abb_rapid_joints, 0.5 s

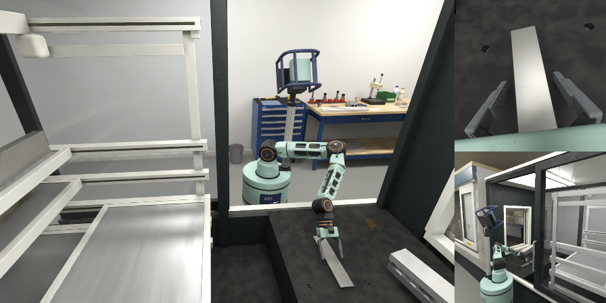R joints -66 78 -67 109 133 38 -72, 672 163 28, 69 0 -72, 0 -100 0, 80. Torso joints 118. Camera 1385 -370 939, -90 6 -43, 7 100 -1
MoveAbsJ [-65.8,77.6,-66.5,109.5,132.6,37.6,-72.0], vmax, fine, tool0;
g_MoveTo 79.6;
Set_torso [117.8];

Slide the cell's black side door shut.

MoveAbsJ [-68.2,71.1,-69.2,113.1,126.1,37.0,-70.7], vmax, fine, tool0;
